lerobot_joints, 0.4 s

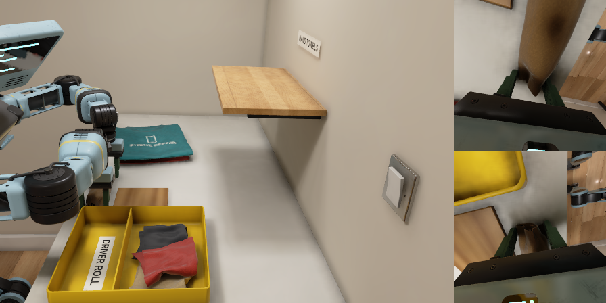R joints 128 5 -92 99 93 -88 4, 429 55 12, 0 0 -100, -100 1 0, 56. L joints 131 62 -95 125 92 -88 -27, 434 270 12, 0 0 -100, -100 0 0, 51. Torso joints 276. Base. Camera 669 -1016 661, 12 91 -40, 99 -11 5
{"right_j1.pos": 128.3, "right_j2.pos": 5.4, "right_j3.pos": -91.8, "right_j4.pos": 99.0, "right_j5.pos": 93.1, "right_j6.pos": -87.9, "right_j7.pos": 3.8, "right_grip.pos": 51, "left_j1.pos": 131.0, "left_j2.pos": 61.7, "left_j3.pos": -95.2, "left_j4.pos": 125.0, "left_j5.pos": 92.2, "left_j6.pos": -88.4, "left_j7.pos": -26.8, "left_grip.pos": 46, "t1.pos": 276.1, "forward.pos": 0.0, "left.pos": 0.0, "turn_left.pos": 0.0}

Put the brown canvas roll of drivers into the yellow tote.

{"right_j1.pos": 127.9, "right_j2.pos": 5.4, "right_j3.pos": -91.9, "right_j4.pos": 98.8, "right_j5.pos": 93.4, "right_j6.pos": -87.7, "right_j7.pos": 3.6, "right_grip.pos": 45, "left_j1.pos": 130.7, "left_j2.pos": 61.7, "left_j3.pos": -95.3, "left_j4.pos": 125.0, "left_j5.pos": 92.0, "left_j6.pos": -88.2, "left_j7.pos": -26.7, "left_grip.pos": 41, "t1.pos": 276.0, "forward.pos": 0.0, "left.pos": 0.0, "turn_left.pos": 0.0}
